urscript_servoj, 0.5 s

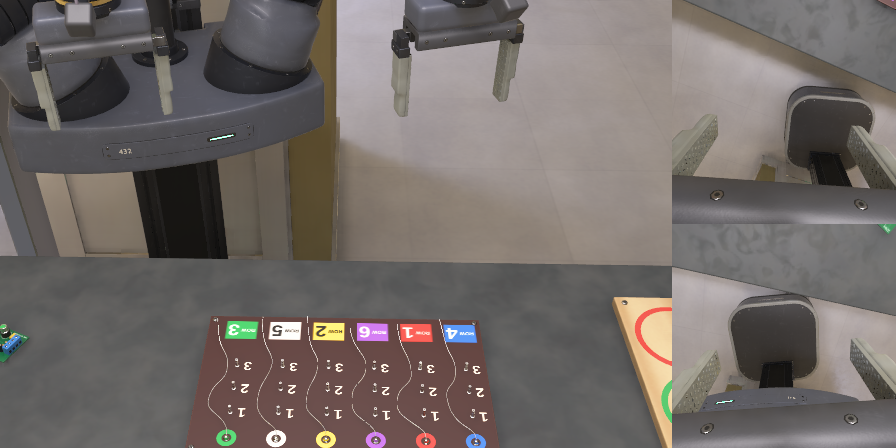R joints -28 17 3 108 -20 67 41, 369 -80 200, 0 0 -100, 0 -100 0, 110. L joints 2 16 -1 94 -21 71 5, 449 291 202, 0 0 -100, 0 -100 0, 110. Torso joints 535. Camera 1161 -53 652, -74 22 -63, 28 96 0
servoj([-0.4927, 0.3028, 0.0508, 1.8770, -0.3413, 1.1703, 0.7095]) # right
rq_move(0) # right
servoj([0.0290, 0.2825, -0.0126, 1.6338, -0.3680, 1.2320, 0.0835]) # left
rq_move(0) # left
set_torso([0.535])

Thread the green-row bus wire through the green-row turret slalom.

servoj([-0.4816, 0.3948, 0.0406, 1.8055, -0.3498, 1.1479, 0.7067]) # right
rq_move(93) # right
servoj([0.0285, 0.2843, -0.0124, 1.6315, -0.3673, 1.2340, 0.0838]) # left
